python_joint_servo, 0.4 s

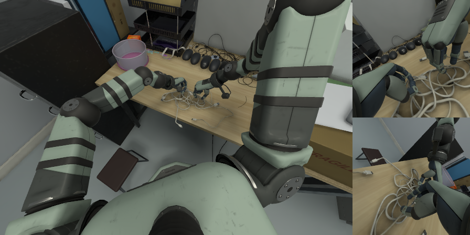R joints 141 10 -33 116 -52 -14 -68, 438 -263 796, -1 1 -100, 57 82 0, 11, tips 13 23 104, 13 56 105, 5 37 62, -8 33 55. L joints 88 -1 88 69 40 1 -56, 508 -208 784, -24 -36 -90, -73 68 -8, 0, tips 15 -39 91, 16 -49 91, 5 -38 53, -8 -36 47. Torso joints 568. Camera 116 -23 1283, 45 -16 -88, -33 -94 0
right.servo_j([2.461, 0.179, -0.570, 2.033, -0.915, -0.253, -1.183])
right.gripper.move(0.011)
right.move_thumb(0.013, 0.023, 0.104)
right.move_index(0.013, 0.056, 0.105)
right.move_middle(0.005, 0.037, 0.062)
right.move_ring(-0.008, 0.033, 0.055)
left.servo_j([1.538, -0.017, 1.542, 1.210, 0.700, 0.018, -0.979])
left.gripper.move(0.000)
left.move_thumb(0.015, -0.039, 0.091)
left.move_index(0.016, -0.049, 0.091)
left.move_middle(0.005, -0.038, 0.053)
left.move_ring(-0.008, -0.036, 0.047)
torso.move(0.568)

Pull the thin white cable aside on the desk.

right.servo_j([2.387, 0.208, -0.548, 2.001, -0.907, -0.212, -1.209])
right.move_thumb(0.013, 0.022, 0.104)
right.move_middle(0.005, 0.037, 0.061)
right.move_ring(-0.008, 0.034, 0.055)
left.servo_j([1.539, -0.016, 1.542, 1.210, 0.700, 0.018, -0.979])
left.move_thumb(0.017, -0.050, 0.082)
left.move_index(0.018, -0.037, 0.084)
